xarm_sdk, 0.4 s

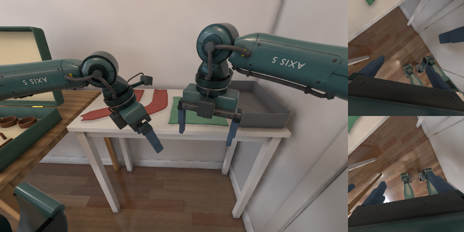R 409 76 945, 0 0 -100, 0 -100 0, 110. L 373 226 910, 19 -30 -93, -52 -84 17, 110. Base. Head 23 34. Camera 111 35 1193, 77 32 -55, 39 -92 0
right.set_servo_cartesian([409.2, 76.2, 944.8, -180.0, 0.0, 0.0])
right.set_gripper_position(850)
left.set_servo_cartesian([373.5, 225.9, 909.6, 169.8, -18.2, -28.5])
left.set_gripper_position(850)
base.move(0.0, 0.0, 0.0)
head.move(22.9, 33.7)

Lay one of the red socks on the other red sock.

right.set_servo_cartesian([409.2, 76.3, 945.0, -179.9, 0.0, 0.0])
left.set_servo_cartesian([379.9, 228.9, 915.4, 176.7, -17.9, -32.6])
